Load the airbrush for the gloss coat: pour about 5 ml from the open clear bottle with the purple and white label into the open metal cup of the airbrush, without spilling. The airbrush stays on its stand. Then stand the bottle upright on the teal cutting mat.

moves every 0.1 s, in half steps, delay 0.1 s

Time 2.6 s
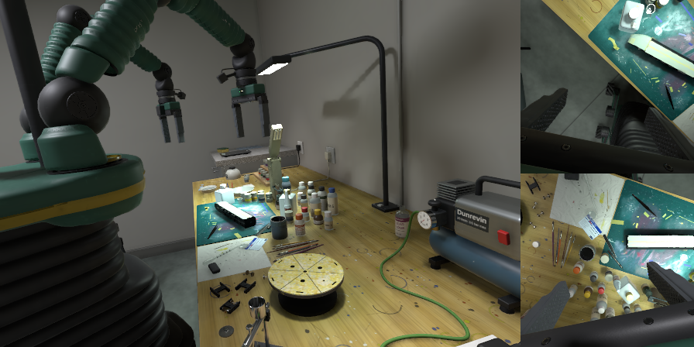C511 R497516480500600500432500573110e456424418 L416518543500600500568500427110e375416485

hold
hold
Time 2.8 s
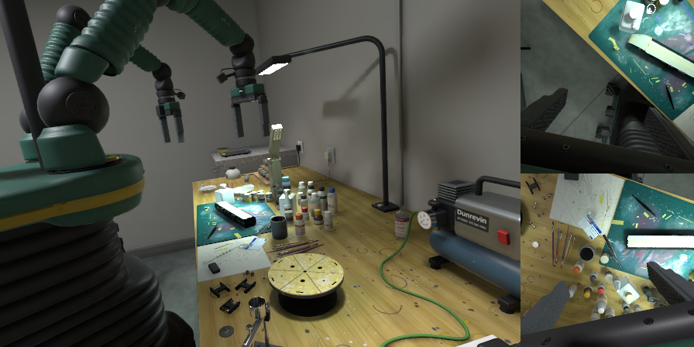C511 R497516480500600500432500573110e456424418 L416517543500600500568500427110e375416485

hold
R499504498e502510503 L499504498e502510503
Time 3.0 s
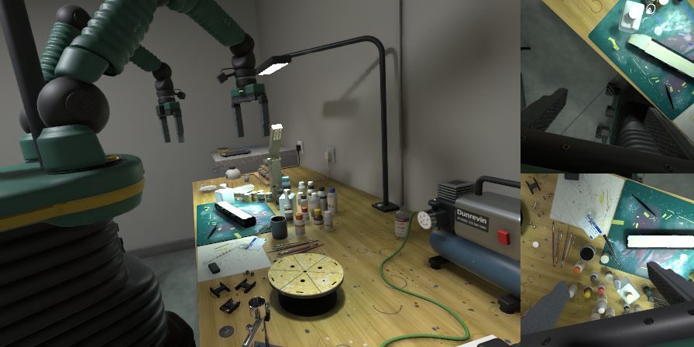C511 R498516480500600500432500573110e456424417 L416518543500600500568500427110e375416485

R499516498e502522503 L499516498e502522503
R499530498e502536503 L499530498e502536503
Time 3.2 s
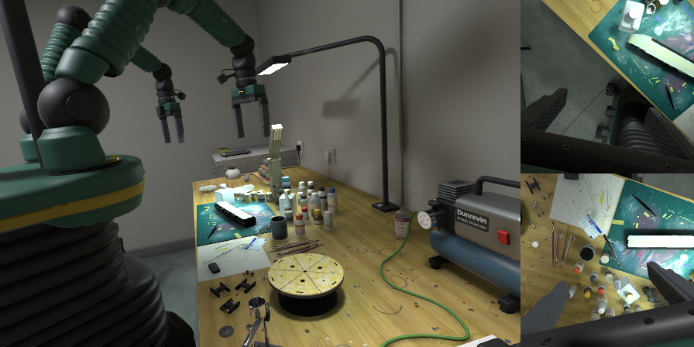C511 R497519480500600500432500573110e456426418 L416520543500600500568500427110e375418485

R500542497e502544503 L500542497e502544503
R500552497e505548504 L500550497e504548505
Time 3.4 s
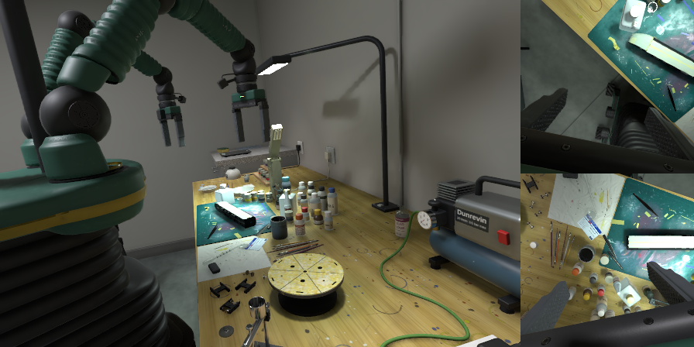C511 R497522480500600500432500573110e456431418 L416524543500600500568500427110e376422485

R498550497e504546502 L499548498e504546505
R498542497e502544503 L499542498e502544503
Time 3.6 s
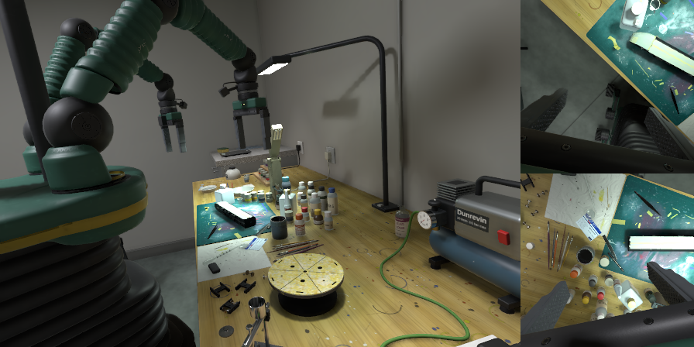C511 R497529480500600500432500573110e456436418 L416530543500600500568500427110e376427485

R499536498e501544502 L498538497e501542502
R499536498e501544502 L498536497e501542502
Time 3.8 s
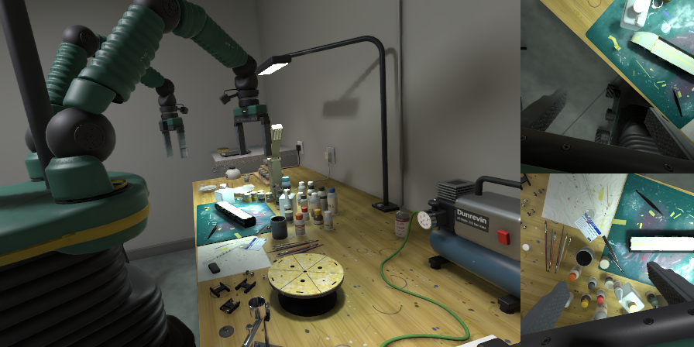C511 R497533480500600500432500573110e456440418 L416535543500600500568500427110e376432485

R500538497e501544502 L499536496e501542502
R500538497e501544502 L500536497e501542502
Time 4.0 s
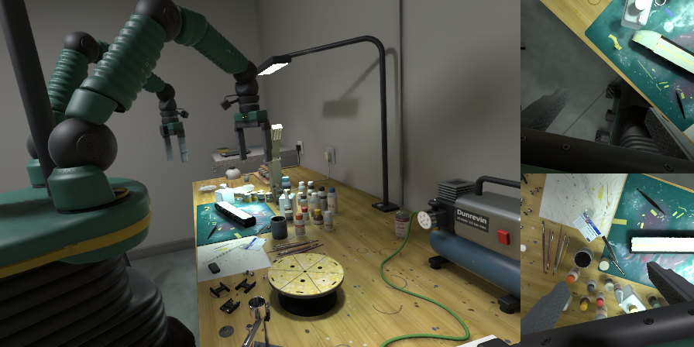C511 R497538480500600500432500573110e456444418 L416540543500600500568500427110e376436485

R499538498e501544502 L499538498e502544503
R498538497e501544502 L499538498e502544503
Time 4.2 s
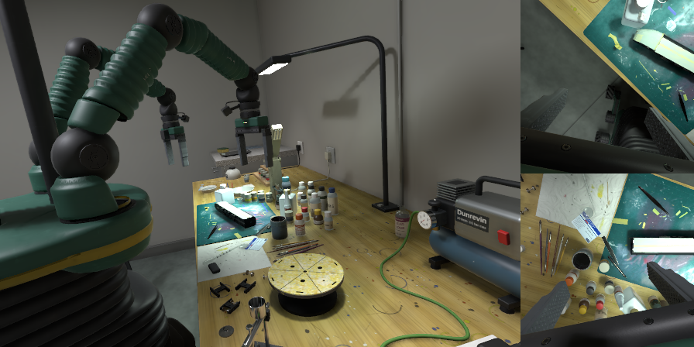C511 R497542480500600500432500573110e456449418 L416543543500600500568500427110e376441485

R498538497e501544502 L500538497e504544502
R500536497e503544500 L500536497e503544500
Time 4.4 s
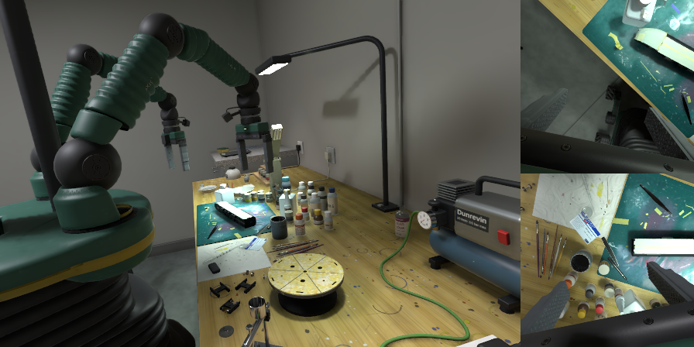C511 R497547480500600500432500573110e456453418 L417549543500600500568500427110e376445485

R500530497e501544502 L499530498e500542500
R499518498e500532500 L499516498e499532498
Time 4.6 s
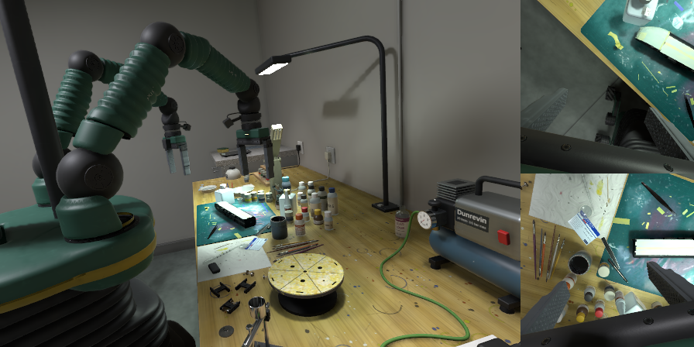C511 R498550480500600500432500573110e456458418 L416552543500600500568500427110e376450485

L499504498
hold
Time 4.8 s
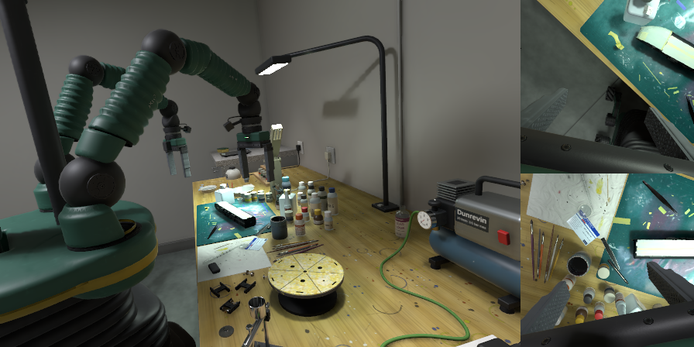C511 R497551480500600500432500573110e456460417 L416552543500600500568500427110e375451484

hold
hold
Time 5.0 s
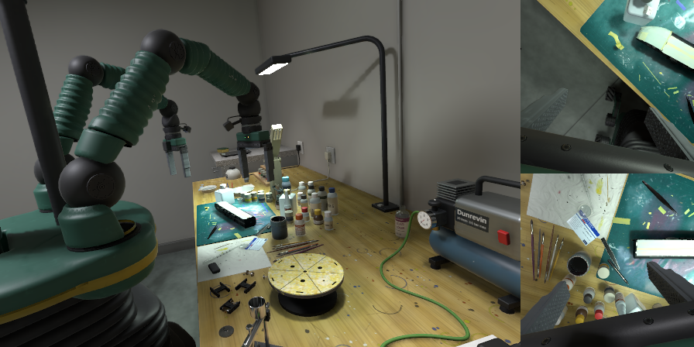C511 R497551480500600500432500573110e456459417 L416552543500600500568500427110e375451484

hold
R511500492496492498462
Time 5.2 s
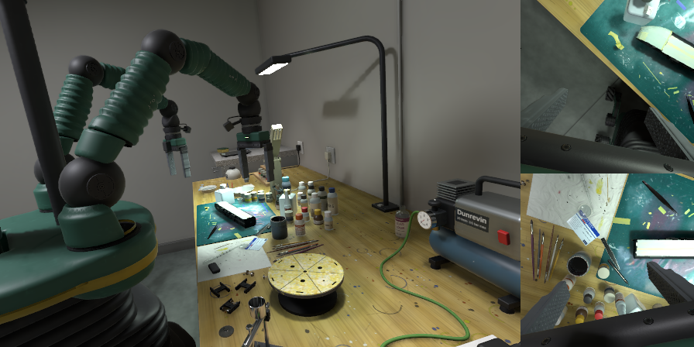C511 R498551480500600499431501573110e456459417 L416552543500600500568500427110e375451485

R522504486492484496500
R538508480488476497500
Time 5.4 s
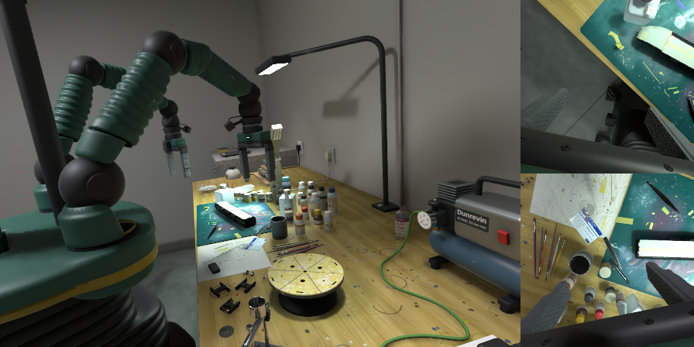C511 R500551479502600497428503569093e457460418 L416552543500600500568500427110e376451485

R548510475484468494500
R562512470480458492500
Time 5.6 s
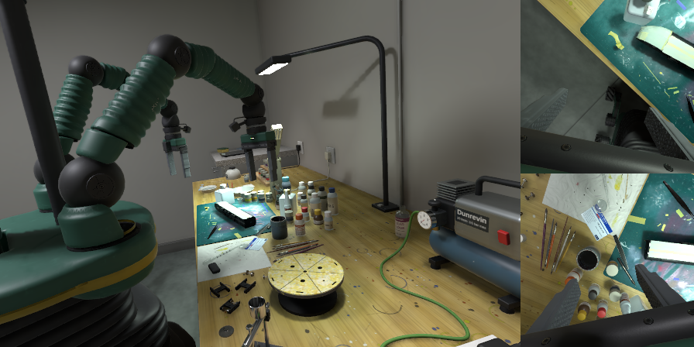C511 R505553477504600491420508560072e459463420 L416552543500600500568500427110e375451485

R570514467476452490500
R574514466476450490500
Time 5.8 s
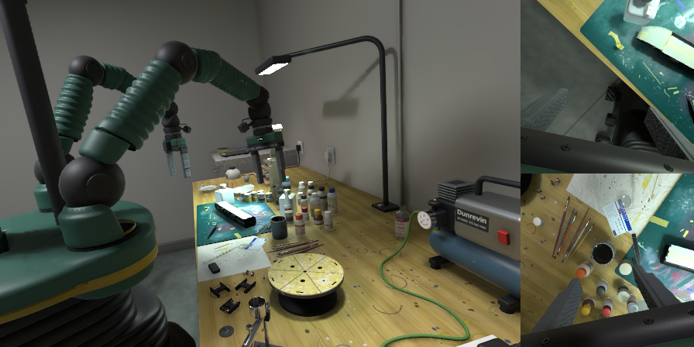C511 R512554473509598484412515544072e462467423 L416552543500600500568500427110e375451485

R576514465476448490500
R577514464475448489500
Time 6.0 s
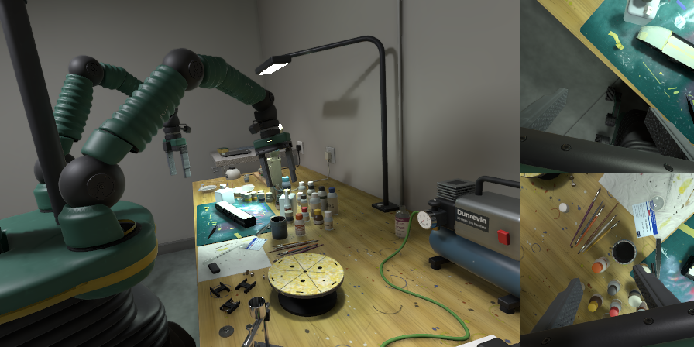C511 R523556469517595476405522520072e465470424 L416552543500600500568500427110e375451484

R577514467475448489500
R578514468475448489500
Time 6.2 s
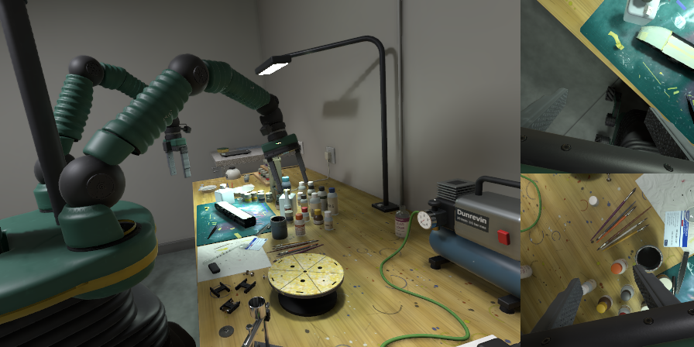C511 R529558466524593472403526504072e466473426 L416552543500600500568500427110e375451484

R578512468475448489500
R578512468475448489500
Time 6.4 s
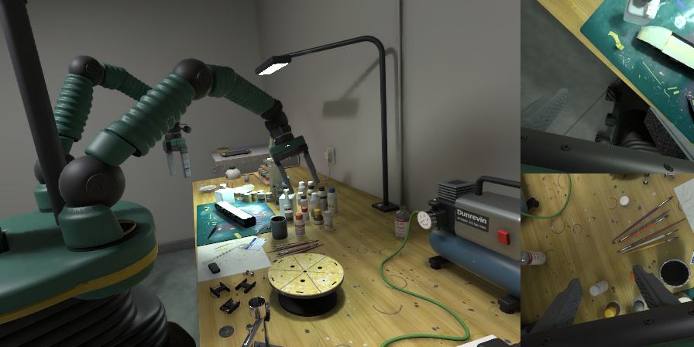C511 R538559463533589469406528483072e468475426 L416552543500600500568500427110e375451484

R578512468475448489500
R579512470475448489500
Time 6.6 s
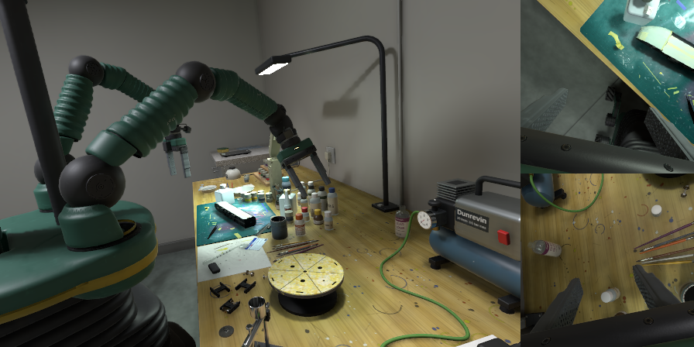C511 R546561460542585467412529463072e469476426 L416552543500600500568500427110e375451484

R579512473476448488500
R576514472477448489500
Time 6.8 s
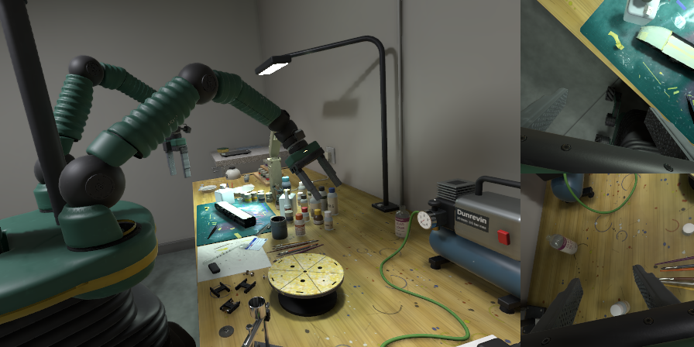C511 R557563457553579469425527440072e471477425 L416552543500600500568500427110e375451484

R576512472476448490500
R579512473475448489500
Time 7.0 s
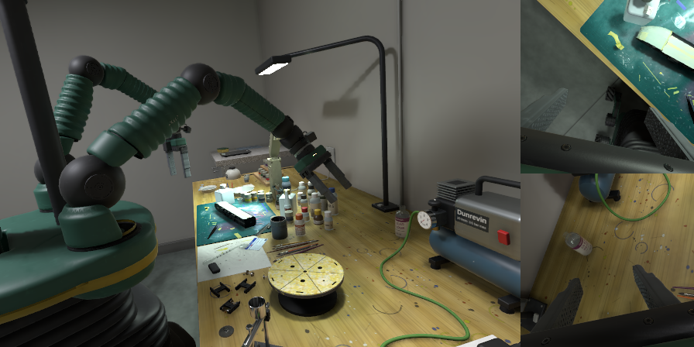C511 R563564454559576472435524428072e472477424 L416552543500600500568500427110e375451485

R578512475475448489500
R576512475476448490500
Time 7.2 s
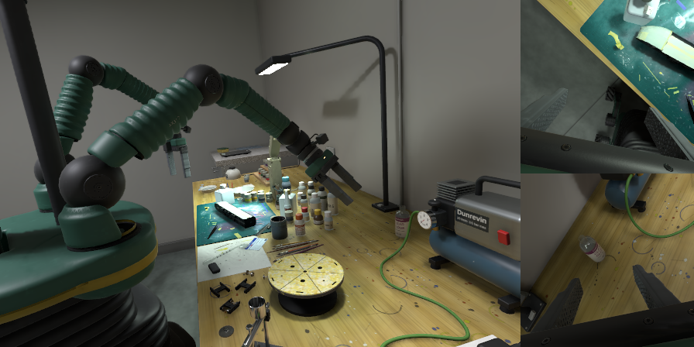C511 R574566451568570478455516412072e474479423 L416552543500600500568500427110e375451485

R573512475477448489500
R565512478479452491500e523512481
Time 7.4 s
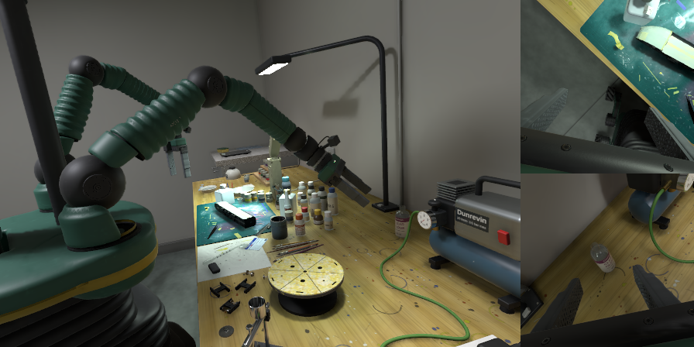C511 R581568449574566485473509404072e476480422 L417552543500600500568500427110e375451485

R559510482481458491500
R547506486485466493500
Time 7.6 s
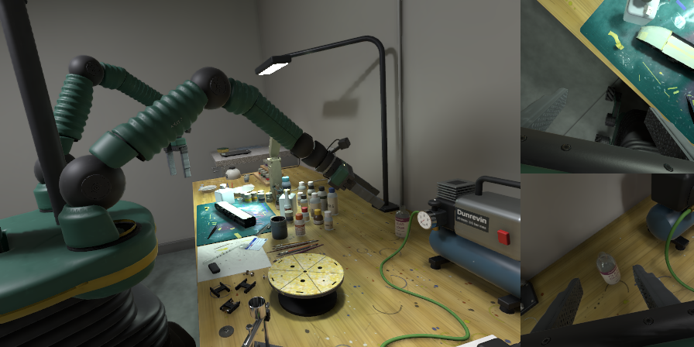C511 R586569447577563490484504401072e479481420 L417552543500600500568500427110e375451485

R532506489489474495500
R515500494496486498500
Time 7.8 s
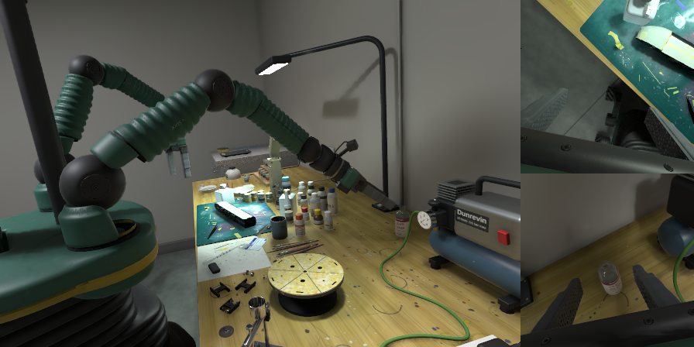C511 R591570446578562495495499400072e480482419 L417552543500600500568500427110e375451485

hold
hold
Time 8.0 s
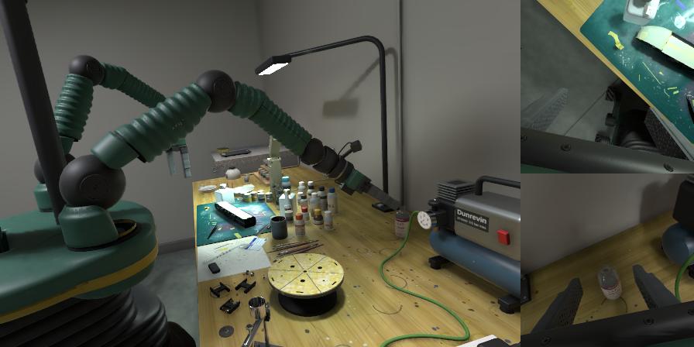C511 R591570446578562496496500400072e480482418 L417552543500600500568500427110e375451485

hold
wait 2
R498494497
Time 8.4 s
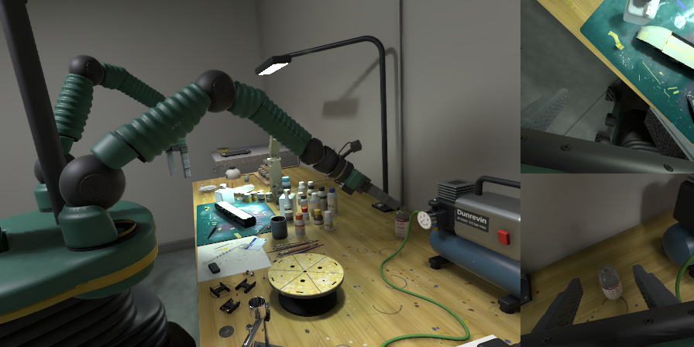C511 R591570446578562496496500400072e480482418 L417552543500600500568500427110e375451485

hold
R496494498
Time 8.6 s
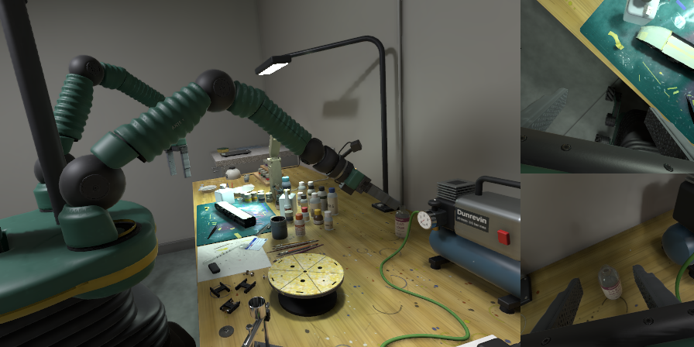C511 R591570446578562496496500400072e480482418 L417552543500600500568500427110e376451485

hold
hold
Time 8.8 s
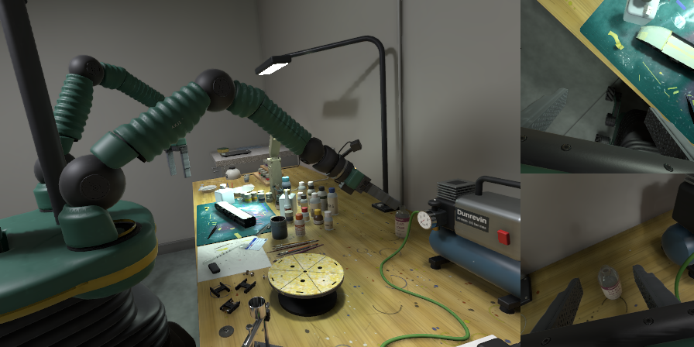C511 R591570446578562496496500400072e480482418 L417552543500600500568500427110e376451485

hold
R509512499500500500496
R522530499
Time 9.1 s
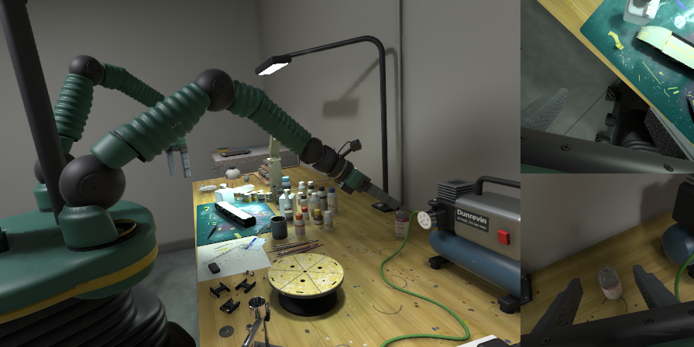C511 R591570446579562496496500400072e481483418 L417552543500600500568500427110e376451485

R536550499
R543562498
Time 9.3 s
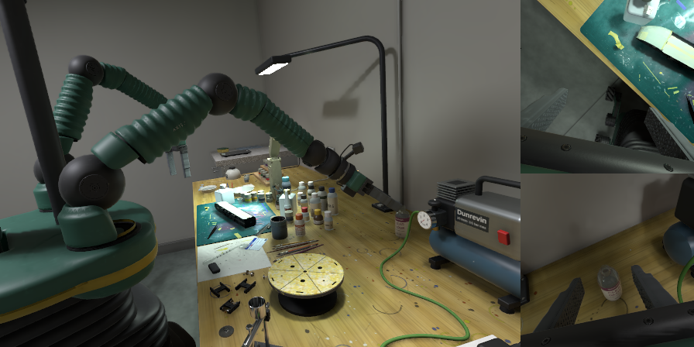C511 R595576446578562496495500400068e484489419 L416552543500600500568500427110e375451485

R540560498
R536550499500498497484
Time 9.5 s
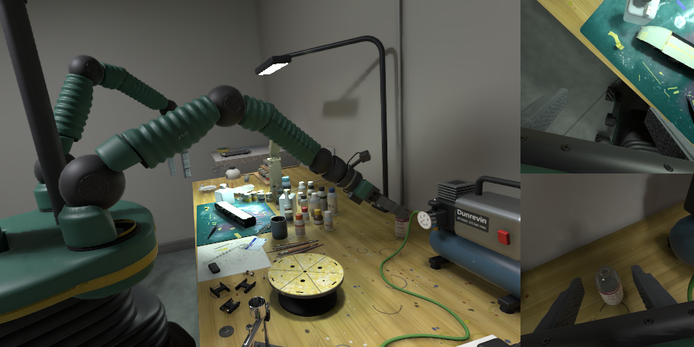C511 R599582446578562496495500400068e488497419 L417552543500600500568500427110e375451485

R528536497
R517524500
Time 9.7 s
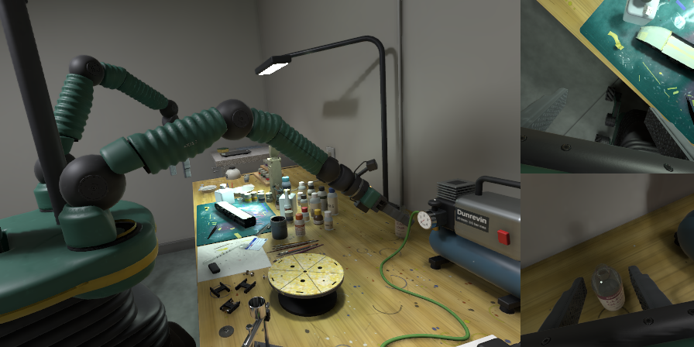C511 R603587446579562496496499400052e490504418 L417552543500600500568500427110e375451485

R507510500
hold
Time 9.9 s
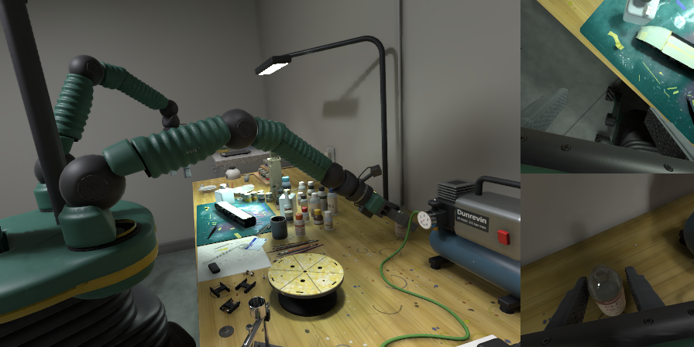C511 R604590446579562497496500400052e490506418 L417552543500600500568500427110e375451485

hold
hold
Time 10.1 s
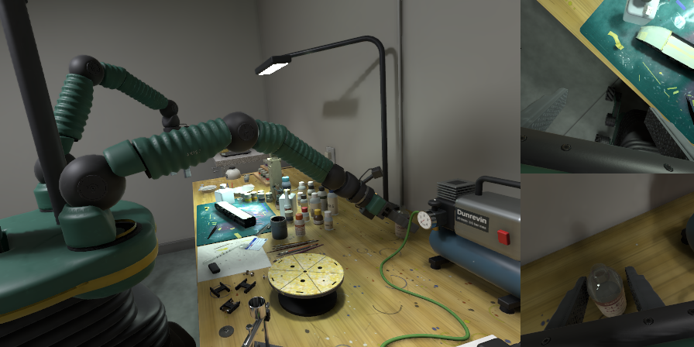C511 R604590446579561497496500400052e490506418 L417552543500600500568500427110e375451485

R497496500500500500497
hold
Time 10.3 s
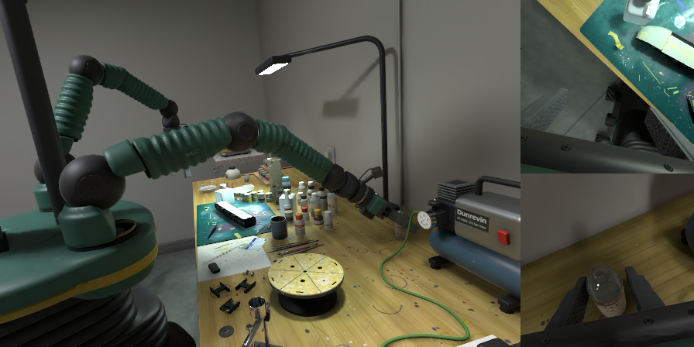C511 R604589446579561497496500400049e490506418 L417552543500600500568500427110e375451485

R497496500500500500497
hold
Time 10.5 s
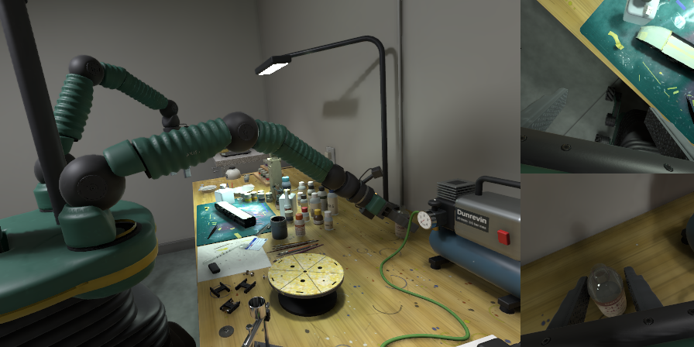C511 R604589446579562497496500400046e490506418 L417552543500600500568500427110e375451485

R496496498500500500497
hold
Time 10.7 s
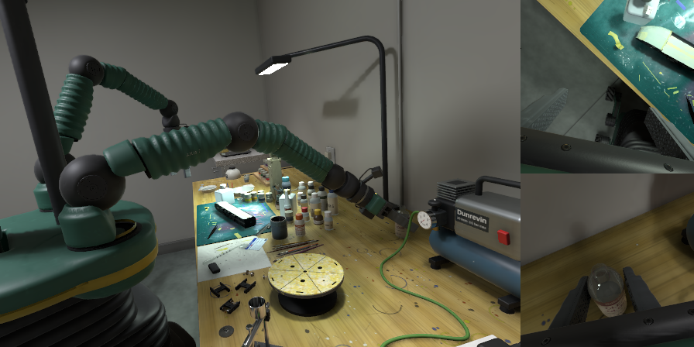C511 R604589446579562497496500400043e490506418 L417552543500600500568500427110e375451485

R499496498500500500497
hold
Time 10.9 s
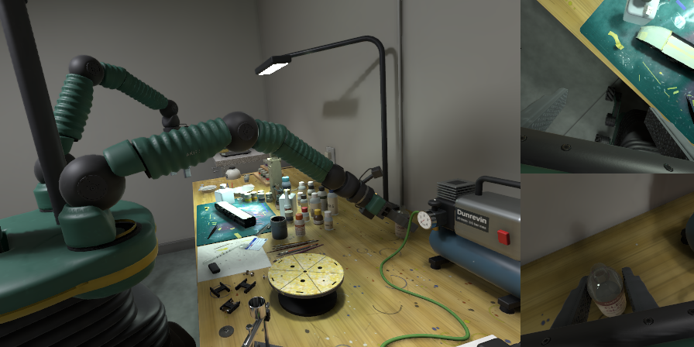C511 R604589446579562497496499400040e491506418 L417552543500600500568500427110e375451485

R497496500500500500497
R496496498
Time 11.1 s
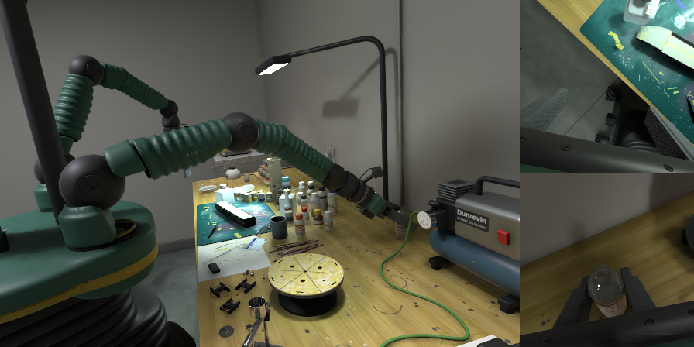C511 R604589446579562497496500400037e491507418 L417552543500600500568500427110e375451485

R496496498500500500497
hold
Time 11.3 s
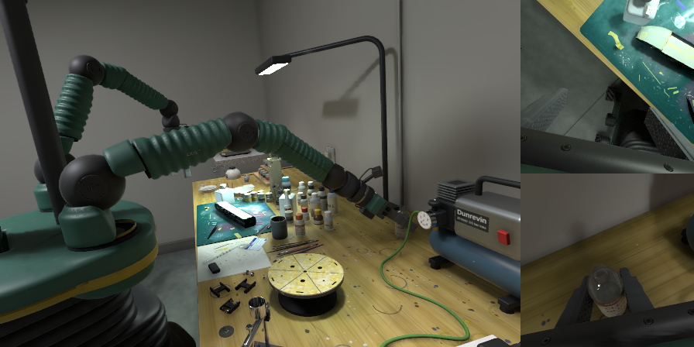C511 R604589446579562497496499400037e491506418 L417552543500600500568500427110e375451485

hold
hold
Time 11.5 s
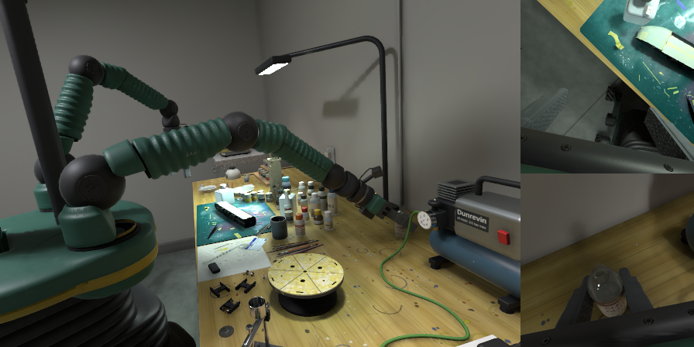C511 R604589446579562497496500400036e491506418 L417552543500600500568500427110e375451485

R496480498503504500500
R495462496505508504500
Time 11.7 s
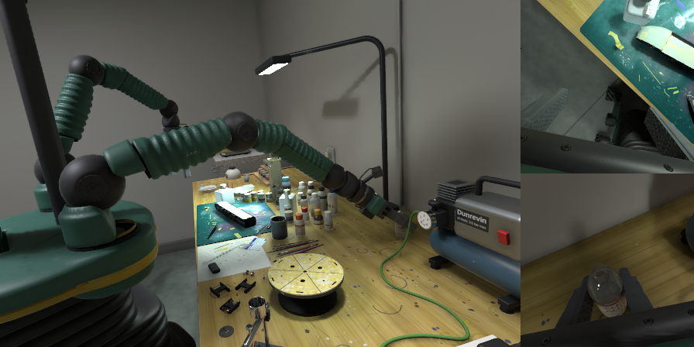C511 R604589446578562496496500400036e490506418 L417552543500600500568500427110e375451485

R494440495508512504500
R492424496509514506500
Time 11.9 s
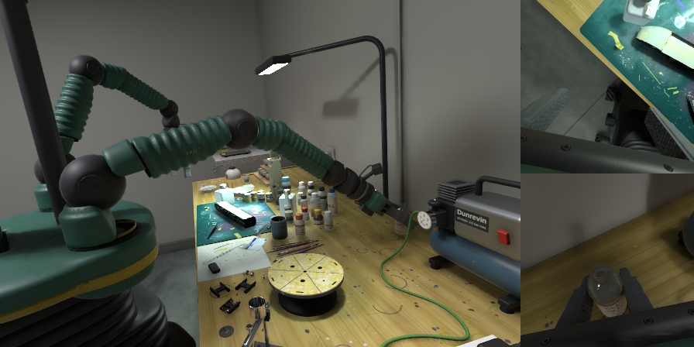C511 R604585445577563495492502400036e490502416 L417552543500600500568500427110e375451485

R487412492510518507500
R483408487514522509500
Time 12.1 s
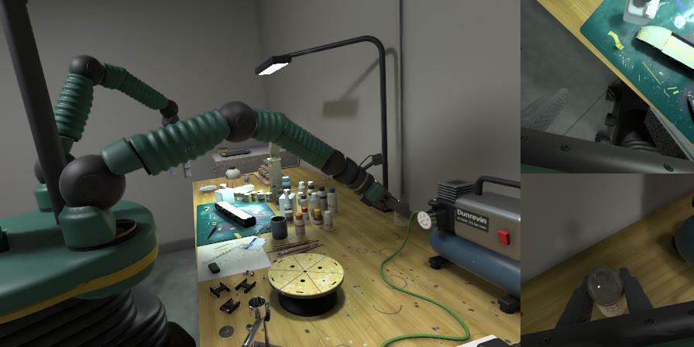C511 R603574445575566492484506401036e490497414 L417552543500600500568500427110e375451485

R472418478515524511500
R460432465515526511500
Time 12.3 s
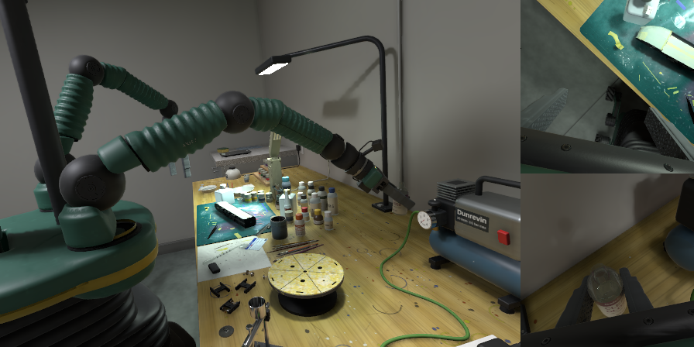C511 R601565443572569490475511404036e488491411 L417552543500600500568500427110e375451485

R443454452517528513500
R431472441518530514500e478436462
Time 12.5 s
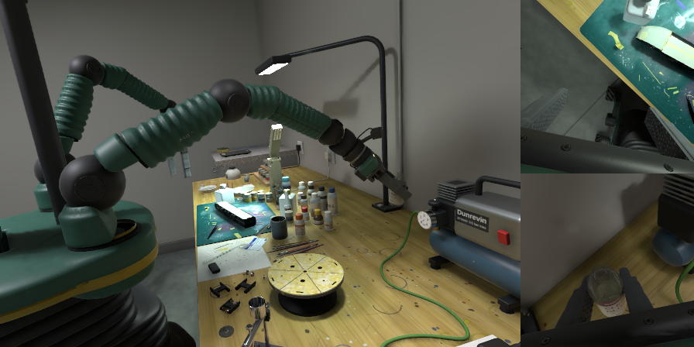C511 R595560438568573487466516407036e486483408 L417552543500600500568500427110e376451485

R420486434518532514500e472436458
R416494428519532513500
